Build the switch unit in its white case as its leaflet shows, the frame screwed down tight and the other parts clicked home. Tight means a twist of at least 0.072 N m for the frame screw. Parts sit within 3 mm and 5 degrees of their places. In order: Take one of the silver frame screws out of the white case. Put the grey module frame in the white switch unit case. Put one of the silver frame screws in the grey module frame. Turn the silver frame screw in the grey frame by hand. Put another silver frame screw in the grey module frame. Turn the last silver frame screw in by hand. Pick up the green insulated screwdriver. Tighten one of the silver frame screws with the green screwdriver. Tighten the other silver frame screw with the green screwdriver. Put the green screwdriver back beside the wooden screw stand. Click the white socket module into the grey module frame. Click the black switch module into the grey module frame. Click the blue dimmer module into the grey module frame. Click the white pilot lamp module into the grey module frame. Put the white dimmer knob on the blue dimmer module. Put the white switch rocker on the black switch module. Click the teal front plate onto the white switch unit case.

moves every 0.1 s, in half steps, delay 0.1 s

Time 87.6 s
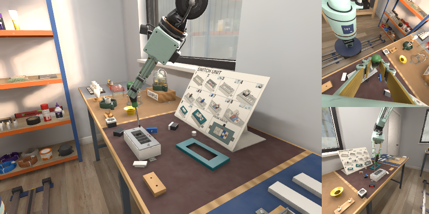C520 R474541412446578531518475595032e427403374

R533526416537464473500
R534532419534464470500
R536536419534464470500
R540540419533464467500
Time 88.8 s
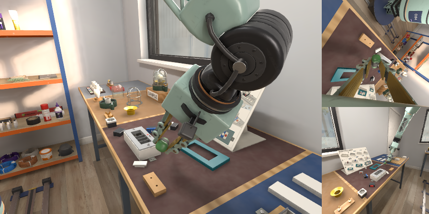C520 R502568361467574559422444526032e447422332

R554556437527468453500
R554556441526468450500
R554556446524470449500
R545552455521474455500
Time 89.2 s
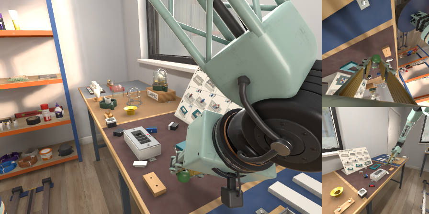C520 R513580347476570567404473494032e454435318

R538546465516480461500
R525534481509488476500
R511524492504496486500
R504516500
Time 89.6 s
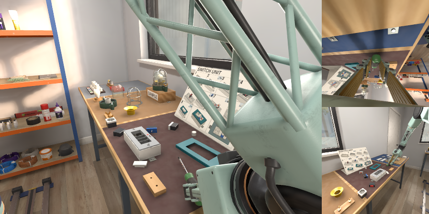C520 R520589340482567572402497479032e459447308

R502510501499500497500
hold
hold
hold
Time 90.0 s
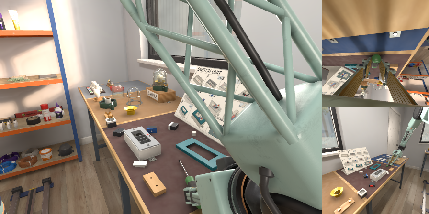C520 R521591340483567572402499478032e460448308

R500500500500500500518
hold
hold
hold
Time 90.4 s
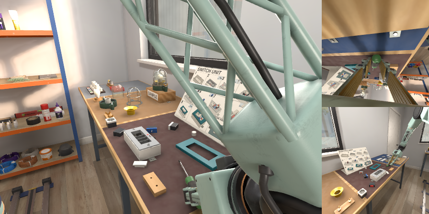C520 R521591340483568572402499478041e460448308

hold
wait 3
R498490504
R493478510498502504500
R480456528492504507500
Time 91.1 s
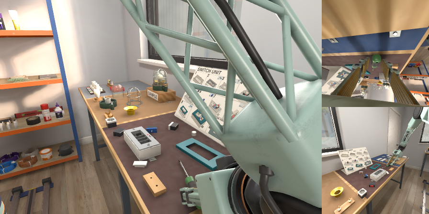C520 R521591340483567572402499479050e459447308

R466440548485508513512
R452432570479512517500
R443436584475514519500
R434446593474514523500
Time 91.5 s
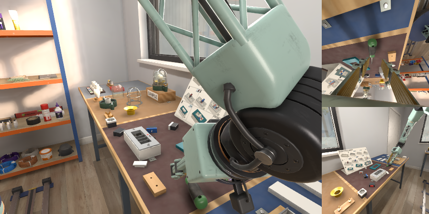C520 R514579350482573566402489486054e452432318

R432454598472516522500
R430466602472518522500
R429470604472518522500
R431478605471518520500
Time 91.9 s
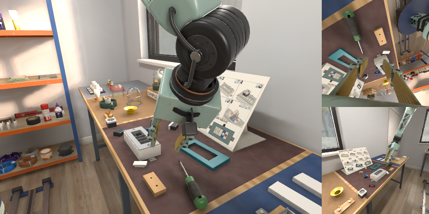C520 R499569371479582553404473504062e438412339

R429482604472520518500
R427484603472522518500
R429488604473522516500
R429490604472522513500
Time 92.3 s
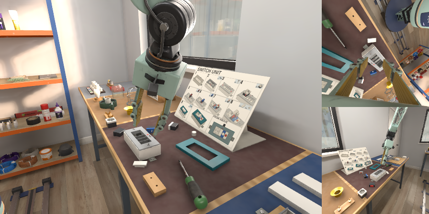C520 R483565394476589538410464527062e426401360

R431492600472522513500
R434496597473522511500
R437500596473522510500
R434502593476522509500
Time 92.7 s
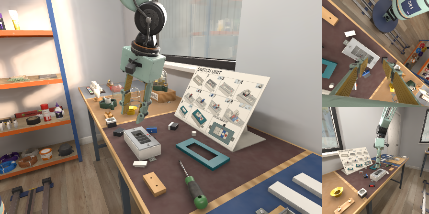C520 R468564416473594521420466550062e415395379

R437504592474522508500
R438510590475522506500
R437518592473524505500
R439524588474526503500
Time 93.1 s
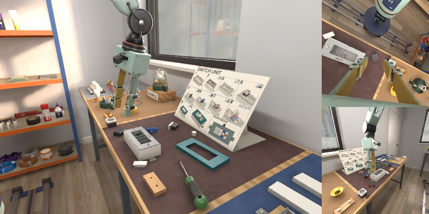C520 R454565436472596505431476569062e408395397

R440536591472526502500
R444546582475524502500
R456550566479520501500
R471540544487514500500
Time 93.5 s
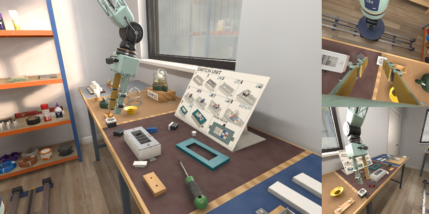C520 R441572455471595489446494584062e406401418

R484528525494508499500
R492514512500504500500
hold
R500500500502502501500
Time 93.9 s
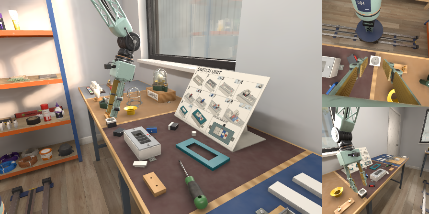C520 R436578462471594482452501588062e406407427

hold
hold
hold
R499508497
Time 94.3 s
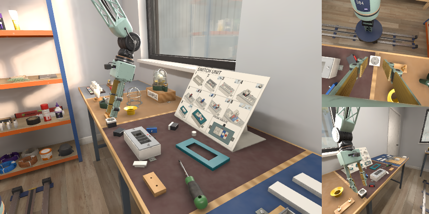C520 R436578462470594483452501588062e407407427

R497516496
R494524495
R491528496
R493524497
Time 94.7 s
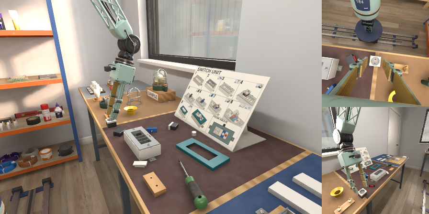C520 R436581461470594483452500588062e408408428

R496514498
hold
R500500500
hold
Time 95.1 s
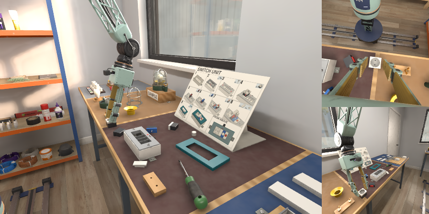C520 R434585461470594483452500588062e409409429

R500500500500500500463
hold
hold
hold
hold
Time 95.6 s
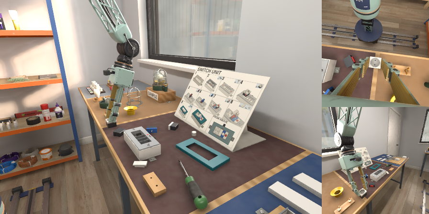C520 R434585461470594483452500588047e409409429

hold
hold
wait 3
R502492496501502498500
R507482490501508498500
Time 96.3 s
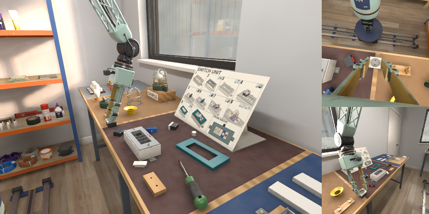C520 R434585461470594483452500588046e409409429

R522466473500526496500
R536456455501544494500
R549454437502558492500
R558462428502566490500
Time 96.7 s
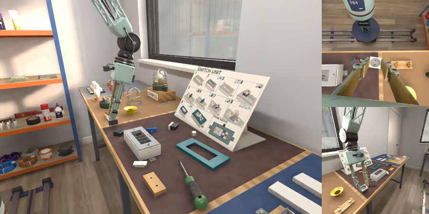C520 R439578455471595489470501595046e408404420

R562470425501568494500
R562476425500568496500
R563482426499568497500
R561486427501568498500
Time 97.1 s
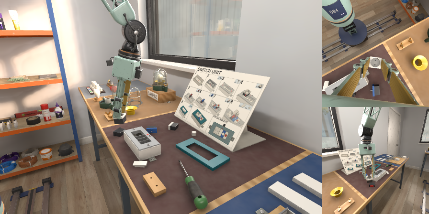C520 R452571439474596506521499598046e410397400

R563492428502570501500
R561496431503568504500
R554500437504562506500
R544504448504554506500
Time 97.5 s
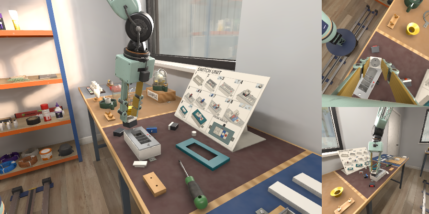C520 R466569423479595522568498573046e414395384

R530506465503538504500
R516504481501522503500
R506502492
R503502499498502499500
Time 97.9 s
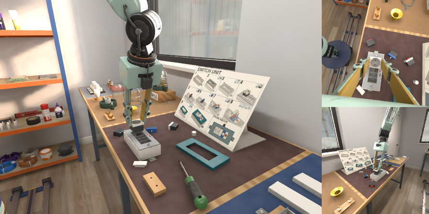C520 R473570415483594531587500549046e418396375

hold
hold
hold
R498502499
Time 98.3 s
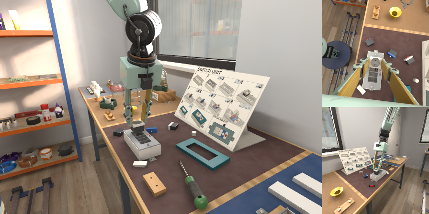C520 R473570415484594530588500548046e418396375

R499508502
R499520502
R499530502
R500536500
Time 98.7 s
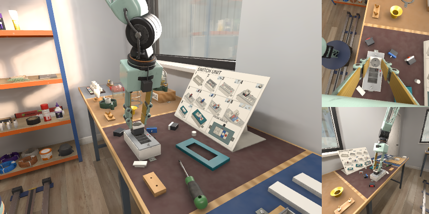C520 R473573415483594530587500548046e419397376

R500534500
R500530500
R501522498498502499500
R500518500
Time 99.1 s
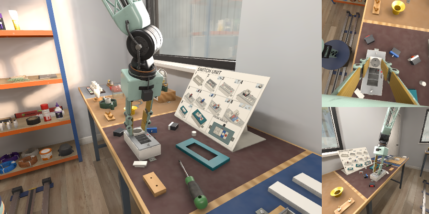C520 R473580415483594530588500548046e425401377

R502524501496500498500
R501526503
R500526500
R500526500
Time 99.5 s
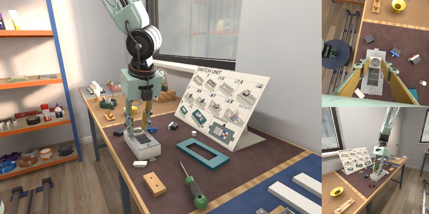C520 R473580415484594529588500548046e425401378

hold
R502526501498500499500
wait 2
R500520500
R500514500500500500500
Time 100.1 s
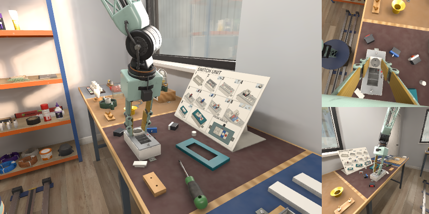C520 R473580415484594530588500548046e425401377

R500510500
R500504500500500500515
hold
hold
hold
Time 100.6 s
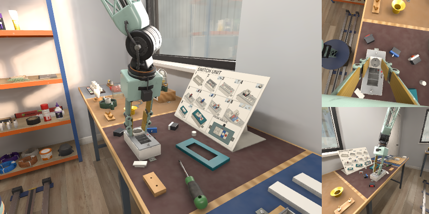C520 R473580415484594530588500548053e424401377

hold
hold
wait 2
R496494503500498500500
R489484510498494495500
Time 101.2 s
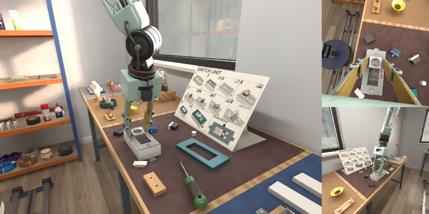C520 R473580415484594530588500548061e425401377

R468472527492484485500
R446468541484472477500
R437478550481468474500
R438494548481468475500
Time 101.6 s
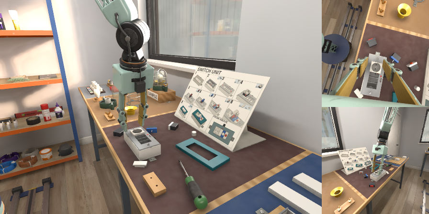C520 R466575420490597523581495558062e413395382

R441502545482470478500
R447506543482472483500
R451510539481474484500
R457518535482476487500
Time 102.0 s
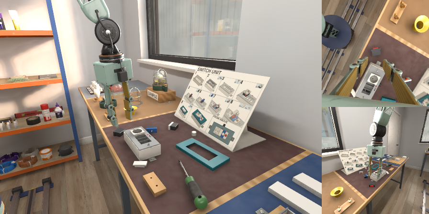C520 R453575430504600508564491576062e398389395

R459520531485478489500
R463522527487480490500
R467524524486480491500
R475524521487484494500
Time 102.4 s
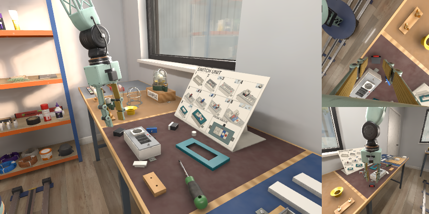C520 R444579437514599497550496587062e392390407

R484518515491490496500
R493510506496494498500
R497504501
hold
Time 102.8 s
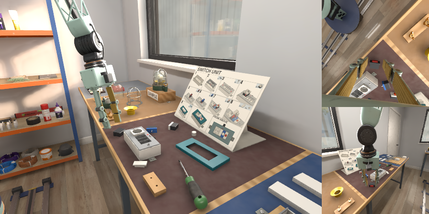C520 R440583440519598491542500591062e390392415

hold
hold
hold
R501504498
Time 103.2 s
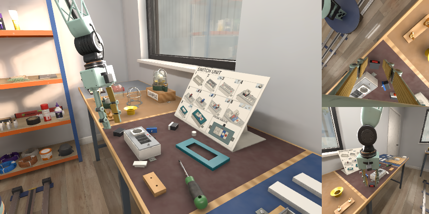C520 R440583440518598492541500591062e390392415

R504510497
R504522495
R506530496
R506530496
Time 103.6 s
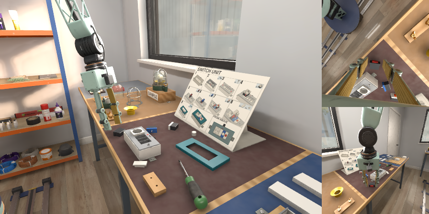C520 R441586440518598492541500591062e393394416

R504524497
R503514499
R503508499
hold
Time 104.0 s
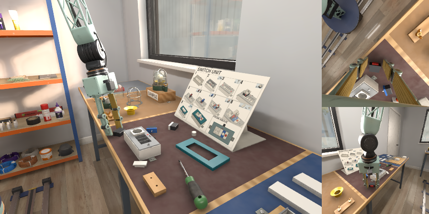C520 R442591440518598492541500591062e397397419

R500500500
hold
R500500500500500500464
hold
hold
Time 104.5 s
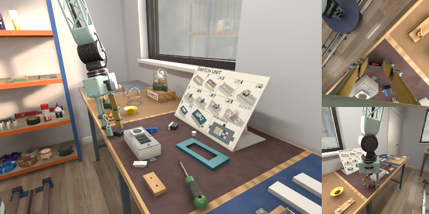C520 R442591439518598492541500591062e397397419

hold
hold
hold
hold
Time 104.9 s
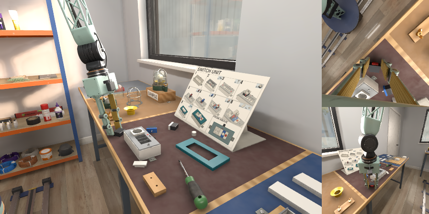C520 R442591439518598492541500591047e397397419

hold
R503490499498502499500
R506480496496502500500
R514466489492504503500
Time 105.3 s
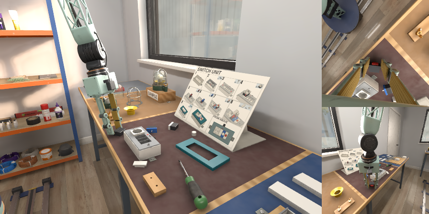C520 R442590439518598491542501591046e397397419

R526456483488508507500
R533452476486514516500
R539458474487518523500
R542464471492520527500
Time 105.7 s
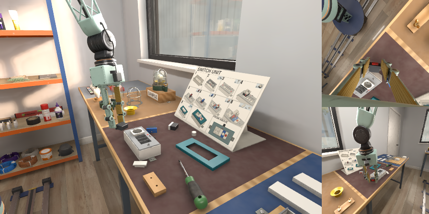C520 R448580435509598482548511587046e396394414

R545468470502524534500
R545470466509526537500
R544478468517524539500
R540482470522522537500
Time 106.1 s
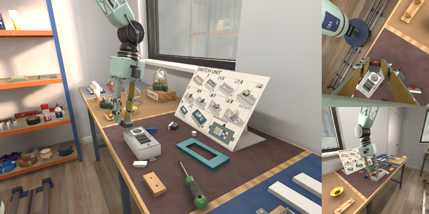C520 R457573428481597486558523578046e408398406

R539484468526522534500
R536488466531522532500
R533490467534522531500
R533492467537522530500
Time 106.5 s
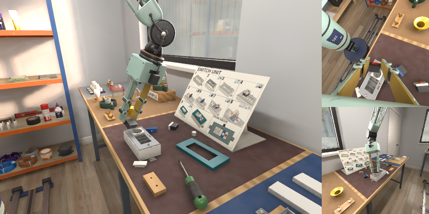C520 R465570422457590510564523573046e425405391

R531496466541522530500
R530498463546524528500
R531502462552526526500
R528506460554528525500
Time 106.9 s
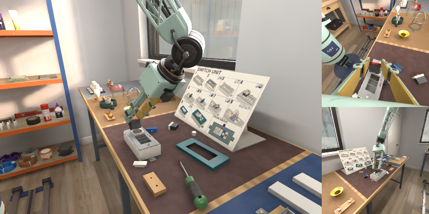C520 R472568415444571543572515568046e442415373

R527512462557530525500
R522516462556532522500
R518518466549530518500
R511514476536522513500
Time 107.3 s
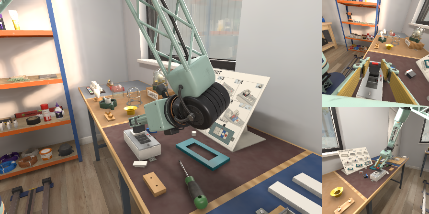C520 R478570407448538577584503555046e459434350

R503510488521512508500
hold
R500502500
hold
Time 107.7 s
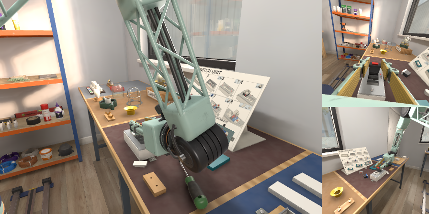C520 R479572405454524585588500548046e466446339

hold
hold
R500506500
R500512500502500501500
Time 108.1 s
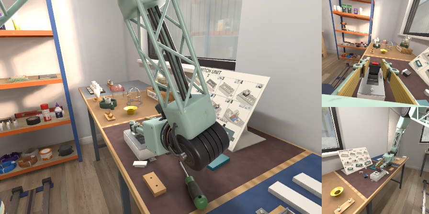C520 R479572405453524585588500548046e466445340

R500526500
R500538500
R500542500
R500536500498500499500
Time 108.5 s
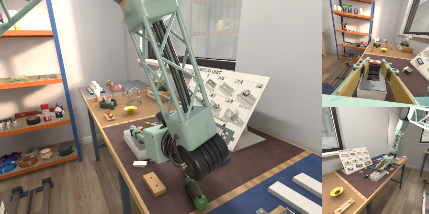C520 R479578405453523585587500548046e469450339

R501530498495500497500
R503522499
R503522499493500497500
R503524499491500496500
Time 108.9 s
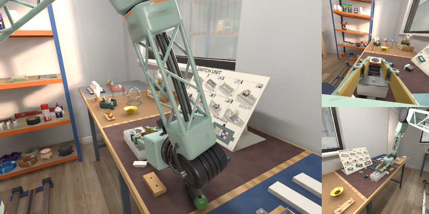C520 R479582405453523585587500549046e471455339

hold
hold
R503518499495500497500
R503512499
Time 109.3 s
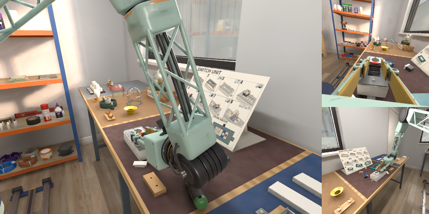C520 R479582405453523585587500549046e472455339

R503508499496502498500
R503504499498500499515
hold
hold
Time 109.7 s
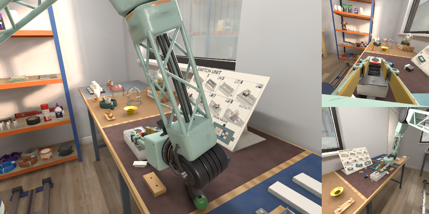C520 R479582405452522585587500549051e472455339

hold
hold
hold
R500494500497500496500
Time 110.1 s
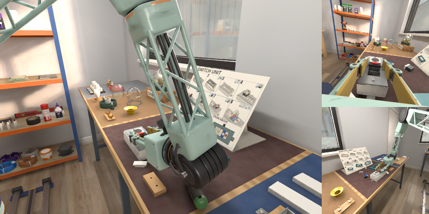C520 R479582405452523585587500549061e472455339

R501486503498500490500
R502470510498494475500
R504460515499488460500
R504460524499482446500
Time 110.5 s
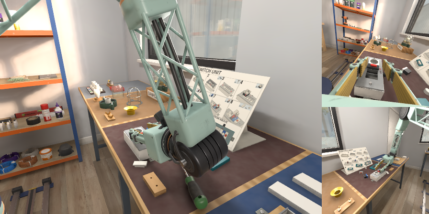C520 R479578406454529584585489551062e468449340

R505470527499478436500
R506478529500472434500
R506482529499468436500
R507488532497466437500
